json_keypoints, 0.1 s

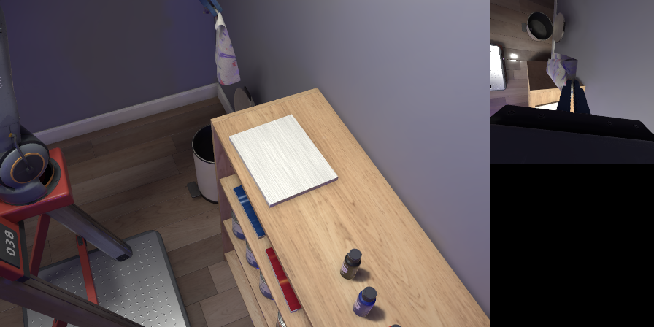R 619 241 1216, 47 -1 -88, 88 0 47, 7. Camera 290 -783 1914, 23 57 -79, 93 -38 0
{"arm": {"points": [562.8, 242.2, 1321.5, 607.5, 240.8, 1209.4, 631.2, 240.8, 1222.1]}}

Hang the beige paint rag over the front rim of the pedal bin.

{"arm": {"points": [563.2, 289.7, 1291.4, 608.6, 289.2, 1179.6, 631.0, 289.3, 1191.6]}}
